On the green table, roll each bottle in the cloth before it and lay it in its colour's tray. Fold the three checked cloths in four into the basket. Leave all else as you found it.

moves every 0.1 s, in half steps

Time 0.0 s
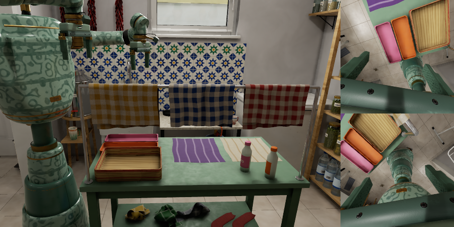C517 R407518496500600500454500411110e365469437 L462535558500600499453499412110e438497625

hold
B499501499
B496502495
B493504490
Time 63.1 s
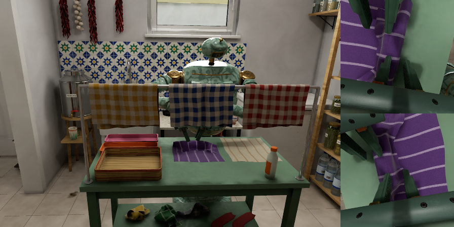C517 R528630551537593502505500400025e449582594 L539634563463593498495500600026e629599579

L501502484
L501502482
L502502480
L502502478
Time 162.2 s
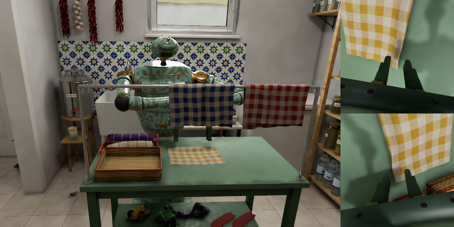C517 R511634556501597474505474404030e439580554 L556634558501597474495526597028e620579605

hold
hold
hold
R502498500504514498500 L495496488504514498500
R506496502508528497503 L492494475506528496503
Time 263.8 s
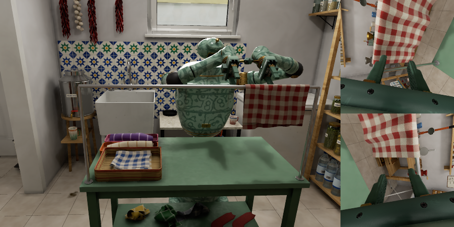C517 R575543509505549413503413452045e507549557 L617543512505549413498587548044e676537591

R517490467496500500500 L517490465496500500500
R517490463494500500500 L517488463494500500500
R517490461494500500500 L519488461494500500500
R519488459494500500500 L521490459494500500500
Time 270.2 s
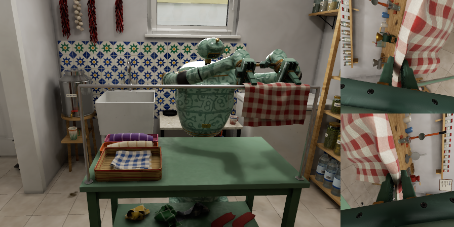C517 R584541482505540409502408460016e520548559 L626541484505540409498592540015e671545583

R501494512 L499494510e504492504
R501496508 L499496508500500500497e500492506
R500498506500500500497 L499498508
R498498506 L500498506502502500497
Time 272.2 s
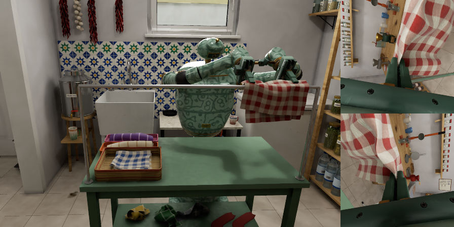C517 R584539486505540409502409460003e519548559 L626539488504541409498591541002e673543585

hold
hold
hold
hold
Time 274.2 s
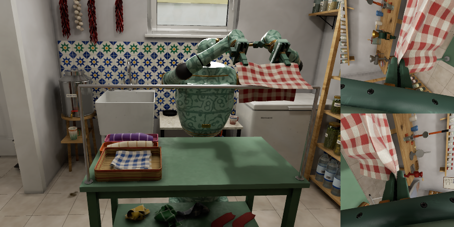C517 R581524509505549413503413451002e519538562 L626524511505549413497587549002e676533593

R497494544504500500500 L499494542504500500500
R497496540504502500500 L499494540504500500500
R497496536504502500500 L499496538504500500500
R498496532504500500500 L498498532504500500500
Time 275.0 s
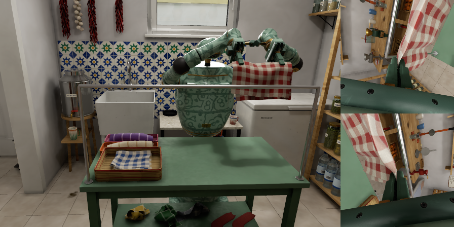C517 R580526521504555417503416445002e515531564 L626525523504555417497583555002e679530599

R499540510508500499500e484506495 L499540510508500501500
R499550510508500499500e489520489 L497550510506500498500
R499556510508500501500e487522489 L497556510506500500500
R499558510508500501500e487524489 L499560510508500501500
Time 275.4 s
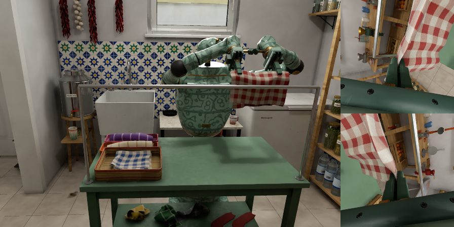C517 R580537523504559420503420441002e512534562 L626537525504559420497580559002e682534600

R501560508508500501500 L499558508508500501500
R500556506508500501500 L499554508508500501500
R499550508506500500500 L499550508508500501500
R499540508506500500500 L500542506508500501500
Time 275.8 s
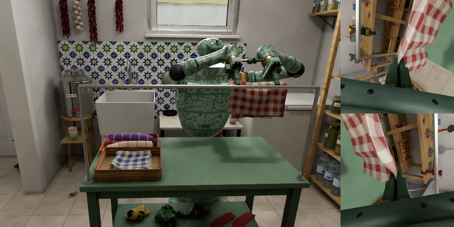C517 R580549524504563423503423437002e510540560 L626549526504564423496577564002e684538600

R500530506506500500500 L500530506506500500500
R500516502506500500500 L500516504
R500504502
hold
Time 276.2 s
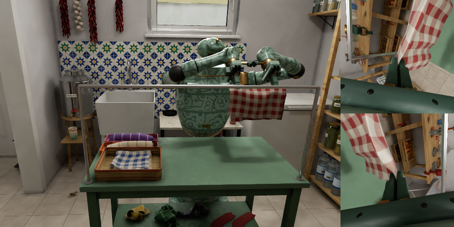C517 R580552524504566425503425434002e510541559 L626552527504565424496576565002e684540600

hold
hold
B500496500
B500488500
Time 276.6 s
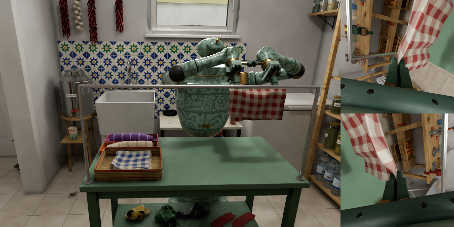C517 R580552524503566425504425434002e509541559 L625552527504565424496576565002e684540600

B500477500
B499467500
B499457500
B500450500
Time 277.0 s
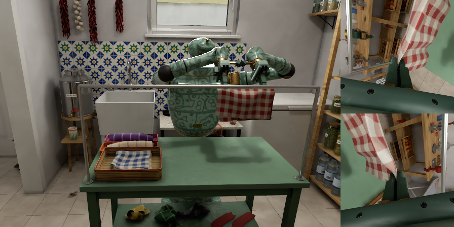C517 R563552524504566425503425434002e495541559 L609552526504565424496576565002e670540600

B500445500
B499442500
B499440500
B499441500
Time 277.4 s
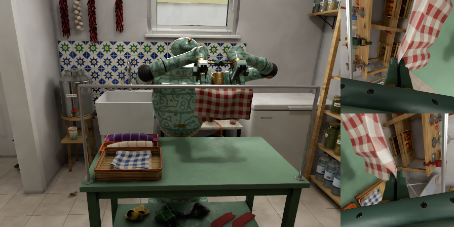C517 R537552523504566425503425434002e470541558 L582552525504565424496576565002e644540599

B499444500
B499448500
B500455500
B500463500
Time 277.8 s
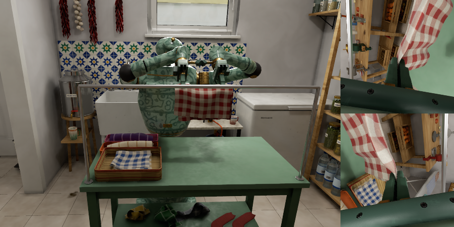C517 R514552522504566425503425434002e447541557 L560552524504565424497576565002e621540598

B500473500
B499484500
B500494500
hold
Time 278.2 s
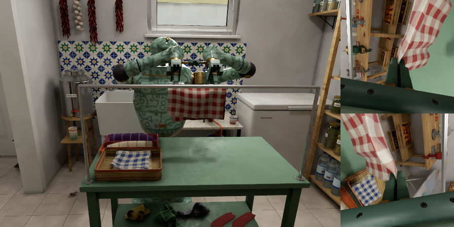C517 R509552522504566425503425434002e438541557 L554552524504565424496576565002e613540598

hold
hold
hold
hold
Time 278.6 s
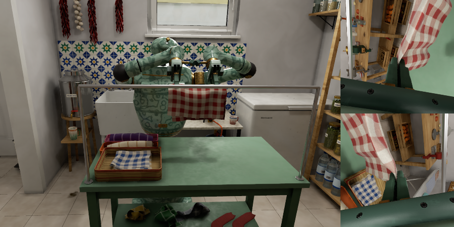C517 R509552522504566425503425434002e439541556 L554552524504565424496576565002e613540598

hold
hold
hold
hold
R500514498502500500500 L500514498502500500500
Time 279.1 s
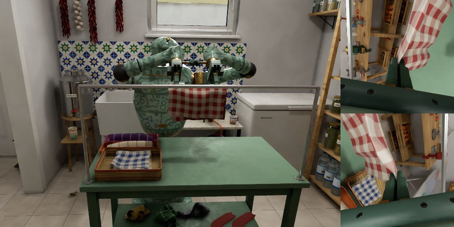C517 R509552522504566425503425434002e439541556 L555552524504565424496576565002e613540598

R503530492504500500500 L503528492504500500500
R503538488506500500500 L503540488506500500500
R503544488506500500500 L503544488506500500500
R503548488504500500500 L505548488506500500500
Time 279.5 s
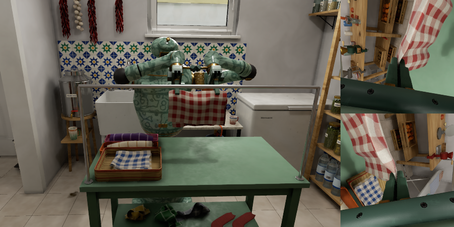C517 R510561519503569428503427431002e439547555 L555561522504568427496573568002e614543597

R505552486504500500500 L505552486504502500500
R505556486506500500500e504548494 L505554484504502500500
R505556486506500500500e504552494 L505554484506500500500
R503556486504500500500 L505554486506500500500
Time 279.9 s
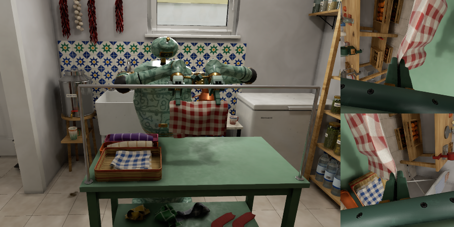C517 R511573516503572430504430428002e440556554 L556573518503571430496570571002e614549595

R503554484504500500500 L503554486506500500500
R503548486504500500500 L505548486504500500500
R503546488506500498500 L503544488504500500500
R503542488 L503542488504500500500
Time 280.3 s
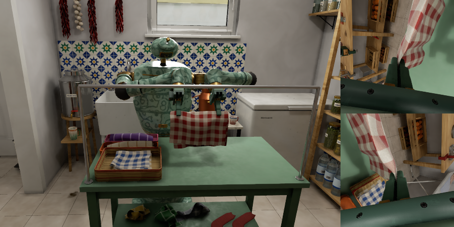C517 R512584512503574433503433426002e440565553 L557584515503574433496567574002e614554594

R503540488502500500500 L503540488504500500500
R505538490504500500500 L505538488
R505536490 L505534490502500500500
R503530492502500500500 L503528492504500500500
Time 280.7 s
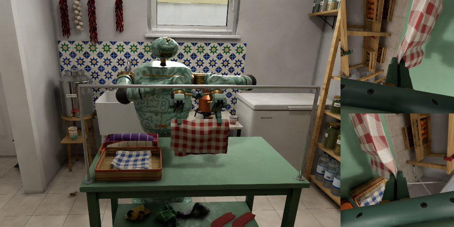C517 R513593509503576435503435424002e441570554 L558593512503576435496566575002e614558592

R500522494502500500500 L500522494
R500512498 L500512498
hold
hold
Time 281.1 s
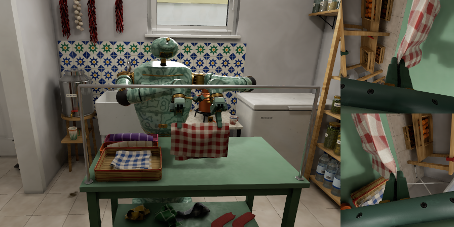C517 R513596508503576436503435424002e441572554 L559596511503576435496565576002e613559592

hold
hold
hold
hold
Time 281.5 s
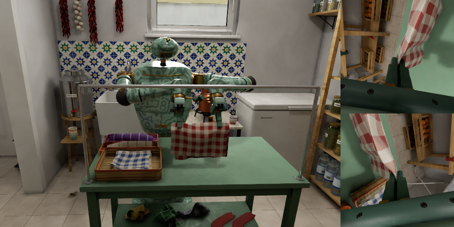C517 R513596508503576436503435424002e441572554 L559596511503576435496565576002e613559592

hold
hold
hold
R500508502 L500508502
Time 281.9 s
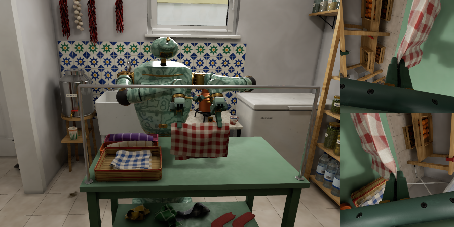C517 R513596509503576435503435424002e441572554 L559596511503576435496565576002e613559592

R500520504 L500520504
R500528504 L502528504
R500532504498500500500 L502532504498500500500e506508506
R498530506 L502528506
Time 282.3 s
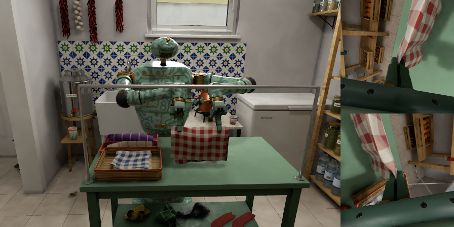C517 R513601509503576435503435424002e441575554 L559601511503576435496565576002e614561593

R497524508 L499522508
R499518512 L499520514
R501514518 L501514518
R498512522 L498510522
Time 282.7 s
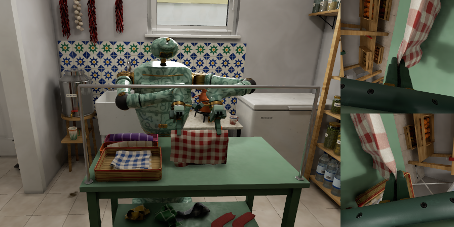C517 R513606511503576435503435424002e440578555 L559606514503576435496565576002e615563594

R498510524 L498508524
R498508522 L498510522
R501510516 L499510516
R500512506500498502500 L500512506
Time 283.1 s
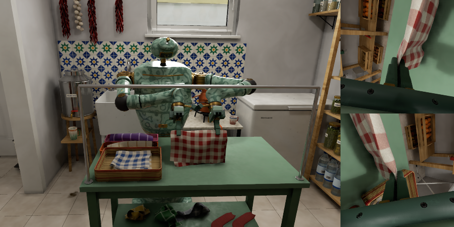C517 R513609516503576435503435424002e439580555 L559609518503576435496565576002e616564596

R500514498500496500500 L500514500500498500500
R501514492500496500500 L500516498498496500500
R501514490 L500516496
R501514492500498500500 L500512496500498500500
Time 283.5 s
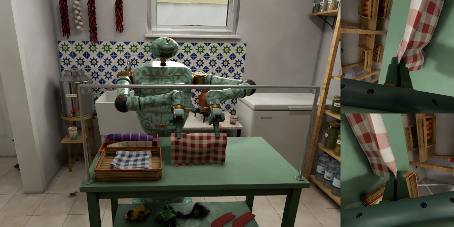C517 R513612514504576435505435425002e439582555 L559612517504575434495566575002e616565595

R501510492500496500500 L502508496500496500500
hold
hold
hold
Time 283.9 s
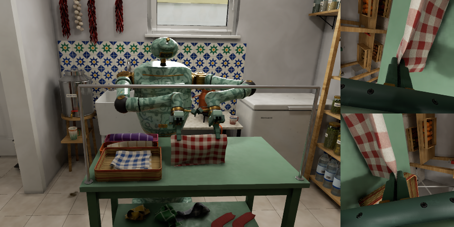C517 R513614513505576435507435425002e438582555 L559614517505575434493566575002e615566595

R500500500
R500500500
hold
hold
